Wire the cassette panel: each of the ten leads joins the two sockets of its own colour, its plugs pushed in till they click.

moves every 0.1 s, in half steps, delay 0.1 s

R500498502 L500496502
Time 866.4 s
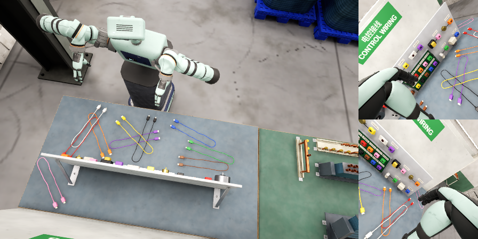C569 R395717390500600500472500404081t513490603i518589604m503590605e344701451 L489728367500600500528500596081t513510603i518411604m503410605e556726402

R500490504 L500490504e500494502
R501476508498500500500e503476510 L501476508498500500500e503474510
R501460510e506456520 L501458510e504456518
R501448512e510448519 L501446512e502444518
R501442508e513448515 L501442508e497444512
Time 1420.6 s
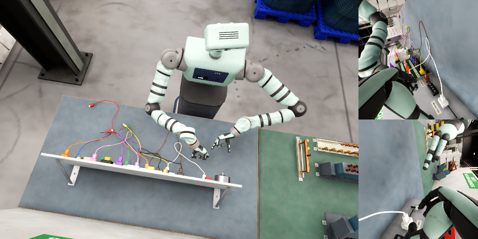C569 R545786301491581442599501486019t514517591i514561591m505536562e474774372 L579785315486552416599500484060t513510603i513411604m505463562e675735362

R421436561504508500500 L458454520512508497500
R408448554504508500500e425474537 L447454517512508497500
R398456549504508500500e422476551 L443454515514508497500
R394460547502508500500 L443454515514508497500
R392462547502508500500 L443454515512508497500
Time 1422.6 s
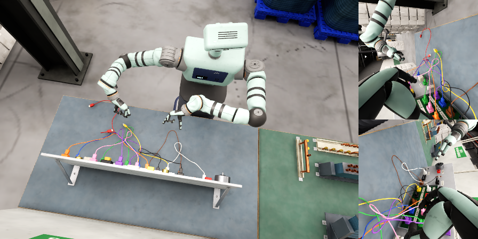C569 R431766354477585453590500457019t514517591i514561591m505536562e432761445 L504761341479571433595499469060t513510603i513411604m505463562e602711337

R401554514502508500500 L469496515
R404564504502510500500 L487496507
R407570498502510502500
R413568497502510502500
R424560498502508500500
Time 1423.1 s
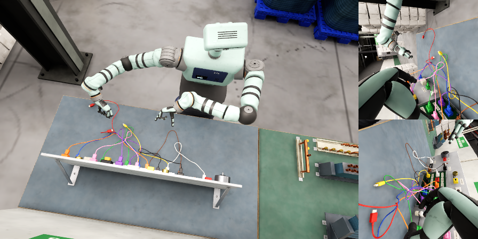C569 R403782358475586456587500450019t514517591i514561591m505536562e433765441 L495760344479571433595500469060t513510603i513411604m505463562e593711339

R444544499500506500500
R466526501500506502500
R486510501
hold
hold
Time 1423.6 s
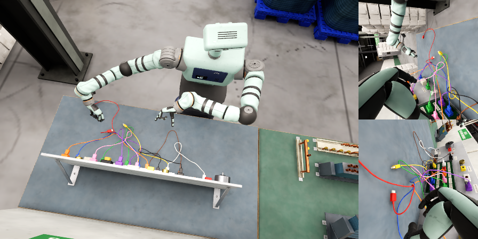C569 R390794357473587458584500446019t514517591i514561591m505536562e433766434 L495760344478571433595500469060t513510603i513411604m505463562e593711339

hold
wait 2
L504498502
R504496502 L506498501
L506498501
hold
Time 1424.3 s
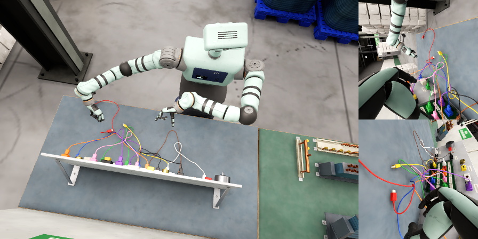C569 R390794357473587458584500446019t514517591i514561591m505536562e433767434 L495760344478571433595500469060t513510603i513411604m505463562e594711339

hold
hold
R508500497506510496500t500501500
R511506493513520491500t501507498i501494498m500500499
R515512489519530486500t500502500i500498500m499500500e501504490
R519516484520540480500t500505499i500495499m500500499
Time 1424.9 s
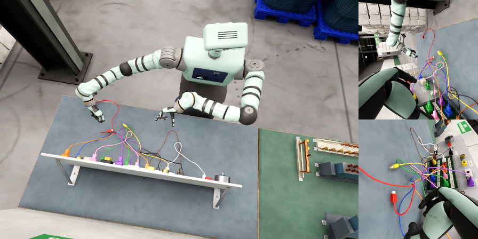C569 R391795356473590465580500440017t514519591i514560591m505536562e433766434 L495760344478571433595500469060t513510603i513411604m505463562e594711339

R521518484520544476500t501512496i502489496m500500498
R521518486520542474500t500499500i500499500m500500501
R519518486518542472500t500496501i499504502
R517520487516542473500
R517524489512536475500
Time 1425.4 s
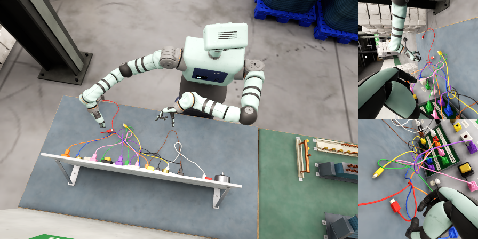C569 R396801352486599492550500413010t514523589i515555590m505536562e433766431 L496760344478571433595500469060t513510603i513411604m505463562e594711339

R517530489506528481500
R515538491503516490500
R513542491
R513540489
R513538489
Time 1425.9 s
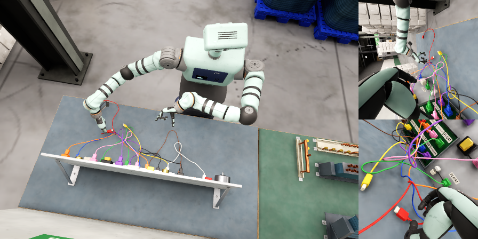C569 R400812349501600501530500405015t514520590i514558592m505536563e435770428 L496760344478571433595500469060t513510603i513411604m505463562e594711339

R511536489
R507532493
R506524497
R504516502t500502500i500497500
R502506502t501505500i501495500
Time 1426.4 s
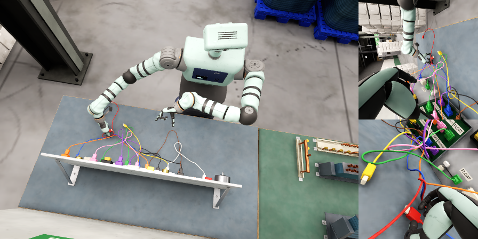C569 R402822347500600501530500405015t514520590i514559592m505536563e438774424 L496760344478571433595500469060t513510603i513411604m505463562e594711339

R502500502i501495500
Ri500495500
Rt500502500i500495500
Rt500499500i500499500
Rt500506497i502492496m500500498
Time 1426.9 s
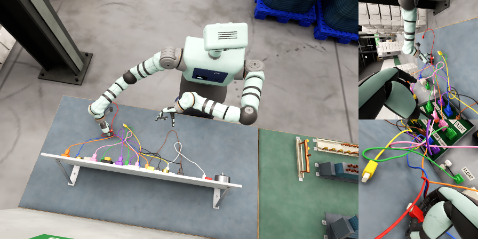C569 R403823346500600500530500405007t515525591i515553592m505536563e438775424 L496760344478571433595500469060t513510603i513411604m505463562e594711339

Rt501516492i503484490m500500497
Rt502522488i504479486
Rm500500497
hold
R502496502i504479485m500500497
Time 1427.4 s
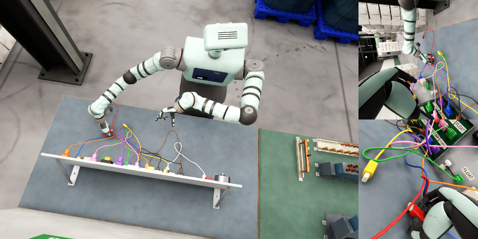C569 R402823347500600500530500405004t515528588i516552592m505536559e438775424 L496760344478571433595500469060t513510603i513411604m505463562e594711339

Ri504478485
Rm500500497
hold
hold
R498492502t503519490i505477484m501500498
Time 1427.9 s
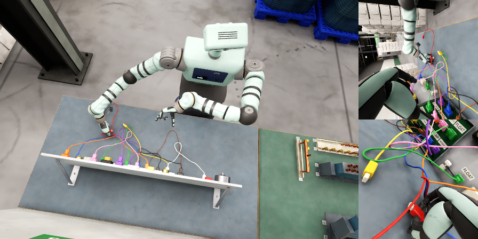C569 R403823347500600500530500405003t515528588i515552593m505536555e438774424 L496760344478571433595500469060t513510603i513411604m505463562e594711339

R492484503
R486472503
R484462505500498500500i505477483m500501499
R485450511500492500500
R491440515500486500500
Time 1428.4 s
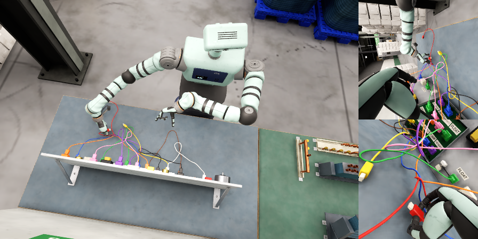C569 R399818347500600501531500405003t515528589i515552593m506537553e436772424 L495760344478571433595500469060t513510603i513411604m505463562e594711339

R502432520500478500500
R510428525500470500500
R522436528500468500500
R537448531500466500500
R551464534500464500500
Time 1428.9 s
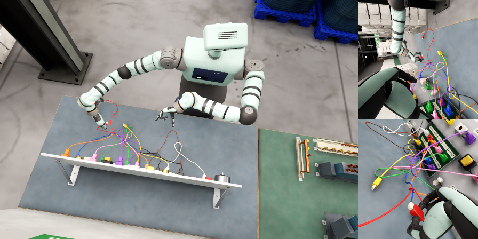C569 R401800353500600500554500416004t515528589i515552593m506537553e431763429 L495760344478571433595500469060t513510603i513411604m505463562e594711339

R563478535500464498500
R571490534500466498500e507510530
R573500534500466498500
R571512534502464498500
R567524532502464498500
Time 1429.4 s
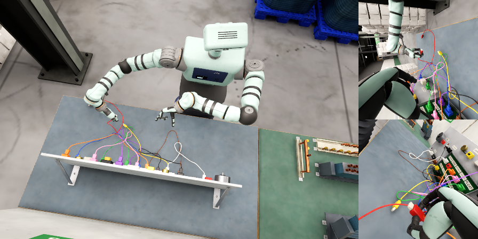C569 R416797362499600500577500436004t515528589i515552593m506537553e432764437 L496760344478571433595500469060t513510603i513411604m505463562e594711339

R561536531500466498500
R555546529500468498500
R541546529500474498500
R524544528500482500500
R508544527502490500500
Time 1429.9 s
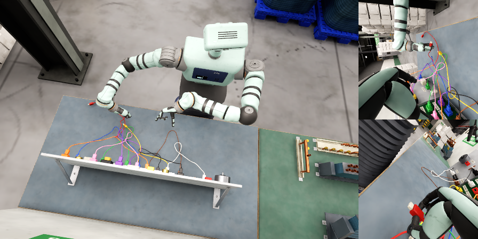C569 R431808370500600500592500462004t515528589i515552593m506537553e436769443 L496760344478571433595500469060t513510603i513411604m505463562e594711339

R496542526e518526504
R490538523500498500500
R490532521
R493522517
R497512510
